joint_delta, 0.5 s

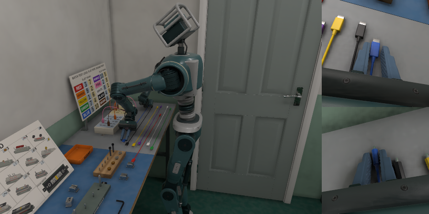R joints 71 52 -124 98 39 -98 -20, 357 -464 15, 2 -84 -54, -100 -2 -1, 17. L joints 76 -3 -133 82 83 -104 4, 348 157 15, -2 84 -55, 100 2 1, 21. Torso joints 498. Base. Camera -149 1355 711, 20 -91 -36, -98 -21 0

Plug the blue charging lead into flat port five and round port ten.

R499501501498500508499483 L496498498493499501497479 T499 B500500500
